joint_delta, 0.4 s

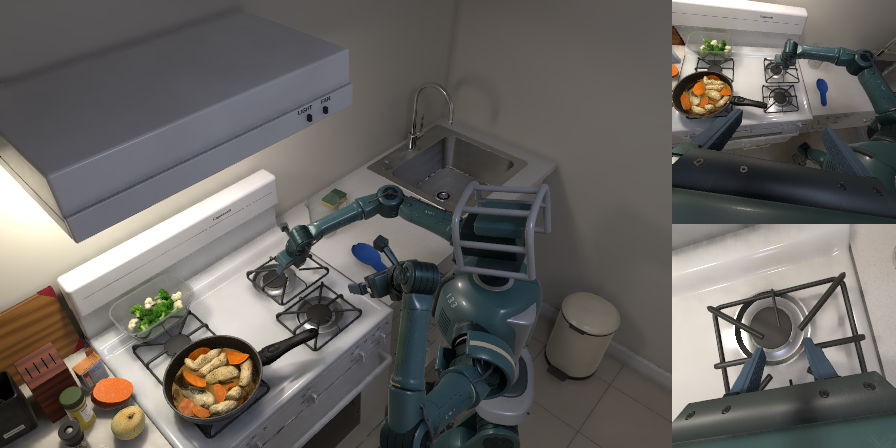R joints 99 20 -108 63 -101 74 77, 659 -183 1002, 36 -23 -90, -51 -86 1, 53. L joints 128 59 -55 111 -56 95 26, 300 176 1392, 49 -54 -68, -74 -67 0, 110. Torso joints 417. Base. Camera 168 1015 2270, 20 -74 -65, -97 -24 -1

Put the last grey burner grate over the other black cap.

R449403513276512465384505 L500501501501501500501500 B500500500
